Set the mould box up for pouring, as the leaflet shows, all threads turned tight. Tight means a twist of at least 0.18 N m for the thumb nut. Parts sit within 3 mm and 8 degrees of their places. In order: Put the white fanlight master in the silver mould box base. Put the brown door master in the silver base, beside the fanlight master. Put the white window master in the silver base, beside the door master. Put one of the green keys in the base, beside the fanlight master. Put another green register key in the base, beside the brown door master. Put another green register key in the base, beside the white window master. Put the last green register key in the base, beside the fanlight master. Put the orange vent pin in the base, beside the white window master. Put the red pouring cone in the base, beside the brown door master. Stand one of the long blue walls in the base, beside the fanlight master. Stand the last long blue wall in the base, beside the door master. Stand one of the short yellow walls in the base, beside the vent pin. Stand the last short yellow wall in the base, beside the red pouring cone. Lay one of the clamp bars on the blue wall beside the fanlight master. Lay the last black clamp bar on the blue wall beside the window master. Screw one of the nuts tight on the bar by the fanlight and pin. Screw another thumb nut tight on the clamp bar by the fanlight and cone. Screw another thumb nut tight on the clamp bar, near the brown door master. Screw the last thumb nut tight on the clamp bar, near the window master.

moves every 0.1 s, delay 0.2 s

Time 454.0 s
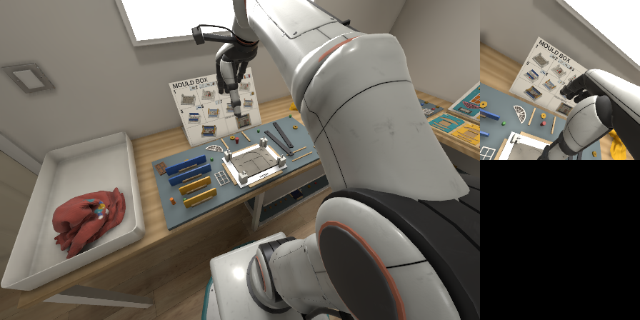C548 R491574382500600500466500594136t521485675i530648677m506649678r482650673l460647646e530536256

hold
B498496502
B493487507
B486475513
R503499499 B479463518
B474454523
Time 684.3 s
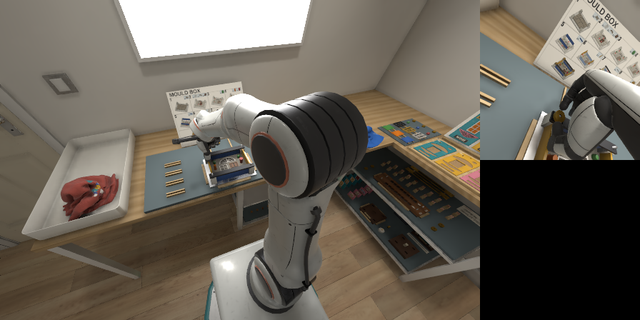C548 R459651392501600500468501595015t524541655i524593656m509562605r486557594l470556585e519536284

R501499500500485501500
R501499501500485501500
R501499501500485501500
R501499500500485501500
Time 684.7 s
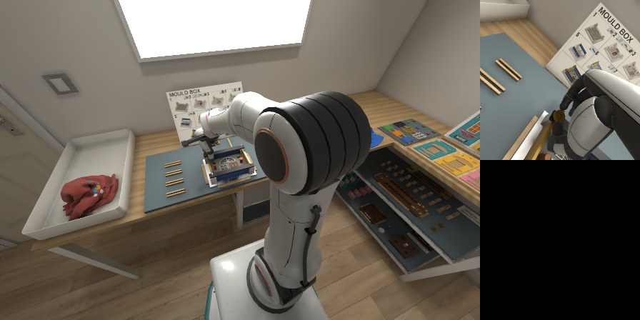C548 R459651392501600500448500586015t524541655i524593656m509562605r486557594l470556585e520537286

R500499500499483501500
R500499500499480501500
R500499500500479501500
R500499500500480501500
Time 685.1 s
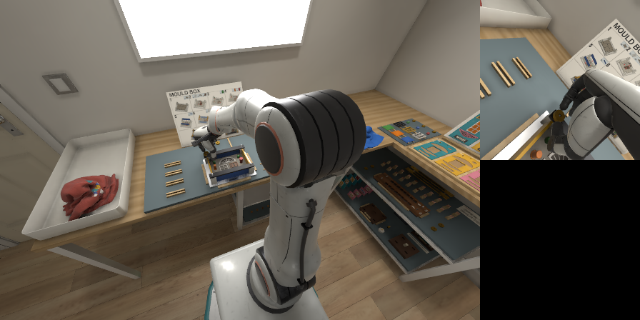C548 R460651392502600500426501567015t524541655i524593656m509562605r486557594l470556585e520537289

R500500500499480501500
R500500500499474501500
R500500500499466500500
R500500500499460500500t500502500i500498500
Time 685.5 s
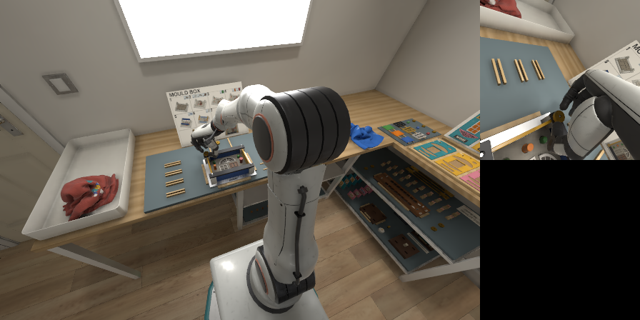C548 R459651392501600501408501539015t524541655i524593656m509562605r486557594l470556585e519540297

R500500499499455500500t500502499i500498499l500500499
R500500499498452500500t500501500i500499500l500499500
R500500499498451500500t500501499i500498499l500500499
R501501498498450499500t501503499i501496499m500500497r500500497l500500498
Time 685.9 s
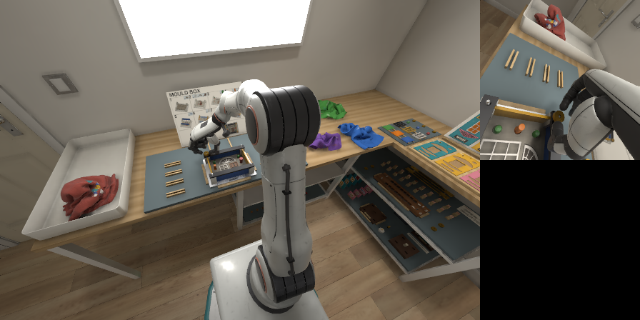C548 R458651392501600502401501483013t524542655i524591656m509562605r486557594l470556585e515547313

R500501498498456499500t500499500i500500501m500500499r500500499l500500499
R500500499498475499500t500499501i500501501m500500501r500500501l500500501
R501500499t500499501
hold
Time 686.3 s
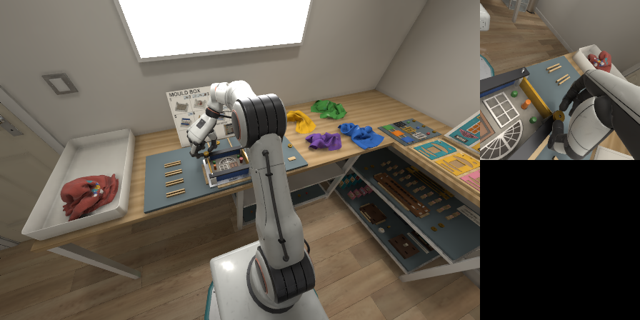C548 R458651392499600502433500426011t524543654i525590656m509562603r486557592l470555583e509558326

hold
Rt500504500i500496500
Rt500506500i500495500
Ri500495500
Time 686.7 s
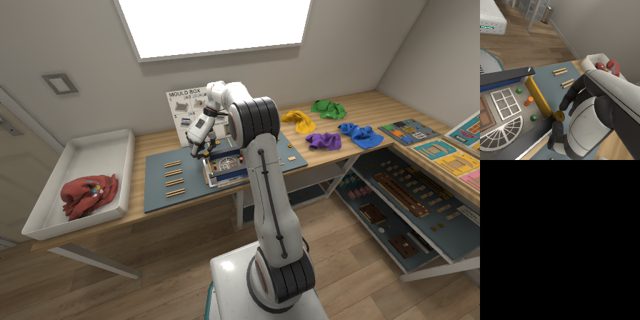C548 R458651392500600500435500424011t524543655i525590657m509562605r486557594l469556585e508559327

Rt500499500i500498500
Rt501501498i501497498r500500499l501500499
Rt501504497i501495497m500500496r500500496l501501496
Rt501507496i501493496
Rt501506497m500500495r500500496l501501496
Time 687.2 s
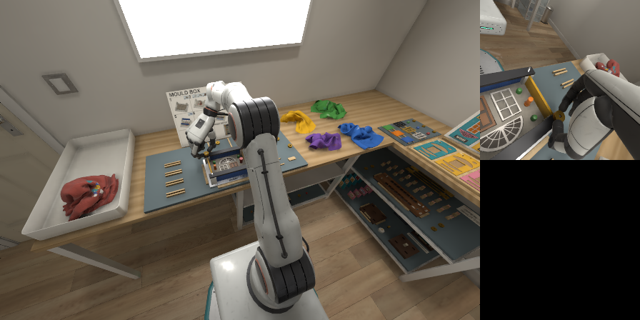C548 R458651392500600500435500424007t525546654i525587656m509562603r486557591l470556582e508559327

R501499499500506500500t500507498i501493498m500500495r500500496l501501497
R501499500500525499500r500500496l501501497
R502498500500543499500t501507498m500500496r500501496l500500497
R502498500500550500500m500500496r500501496l500500497
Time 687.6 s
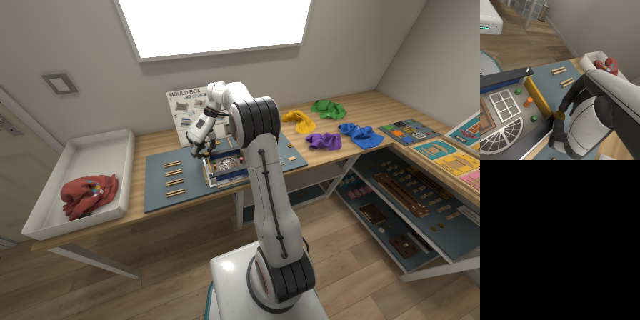C548 R458651392501600500424501435006t524546654i525586656m509562597r486557587l470557578e510556324

R503499500501551501500m500500496r500501496l500501497
R503499500502549501500m500500496r499501496l500501497
R503498499502546501500m500501496l500501497
R502499499502542500500i501493497r499502498l500501498
